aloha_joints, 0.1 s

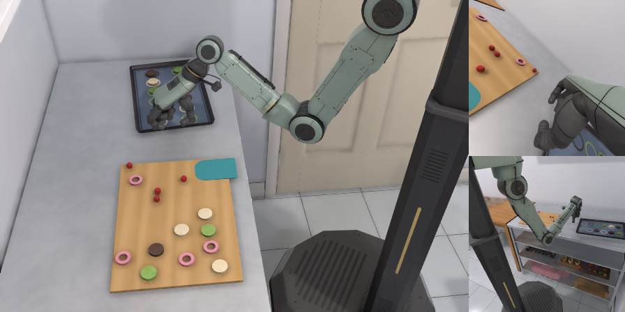R joints -7 16 110 23 -94 -31, 601 157 849, 2 1 -100, 69 72 3, 28, tips 22 24 129, 22 88 131, 8 53 89, -14 49 80. Torso joints 571. Base. Camera -112 1126 1796, 35 -66 -67, -89 -46 0
[-0.116, 0.280, 1.918, 0.406, -1.641, -0.549, 0.24, 0.022, 0.024, 0.129, 0.022, 0.088, 0.131, 0.008, 0.053, 0.089, -0.014, 0.049, 0.080, 0.571, 0.000, 0.000, 0.000]

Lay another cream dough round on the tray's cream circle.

[-0.212, 0.214, 2.016, 0.360, -1.646, -0.464, 0.24, 0.022, 0.024, 0.129, 0.022, 0.088, 0.131, 0.008, 0.053, 0.089, -0.014, 0.049, 0.080, 0.571, 0.000, 0.000, 0.000]
